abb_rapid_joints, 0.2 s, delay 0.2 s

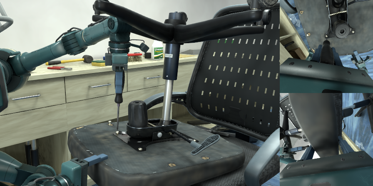R joints 18 52 -33 101 -45 28 7, 513 -163 609, 55 83 -9, -8 -6 -100, 73. L joints 111 2 -94 49 107 -109 -121, 535 36 807, -7 11 -99, 19 -97 -12, 30. Torso joints 62. Camera 667 -841 988, -7 97 -22, 100 7 -1
T_ROB_R: MoveAbsJ [17.7,51.5,-32.7,100.8,-45.0,28.0,7.5], vmax, fine, tool0;
T_ROB_R: g_MoveTo 72.6;
T_ROB_L: MoveAbsJ [111.2,1.7,-93.8,48.9,106.6,-108.8,-121.0], vmax, fine, tool0;
T_ROB_L: g_MoveTo 29.5;
Set_torso [61.8];

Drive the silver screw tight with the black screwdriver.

T_ROB_R: MoveAbsJ [17.6,51.5,-32.4,100.8,-44.7,28.4,7.2], vmax, fine, tool0;
T_ROB_R: g_MoveTo 62.6;
T_ROB_L: MoveAbsJ [113.1,1.1,-98.3,48.4,110.7,-106.8,-68.9], vmax, fine, tool0;
T_ROB_L: g_MoveTo 0.1;
